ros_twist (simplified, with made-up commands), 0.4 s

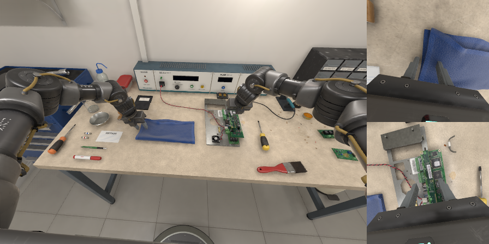R 726 -231 957, 41 1 -91, 3 -100 0, 51. L 644 280 881, 15 -17 -97, -1 -99 17, 44. Camera 130 5 1506, 67 5 -74, 7 -100 0

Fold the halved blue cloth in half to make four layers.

right_twist: {linear: {x: 0.000, y: 0.001, z: 0.000}, angular: {x: 0.00, y: 0.00, z: 0.00}}
right_gripper: {position: 0.051}
left_twist: {linear: {x: 0.001, y: -0.002, z: -0.015}, angular: {x: 0.00, y: 0.00, z: 0.00}}
left_gripper: {position: 0.022}
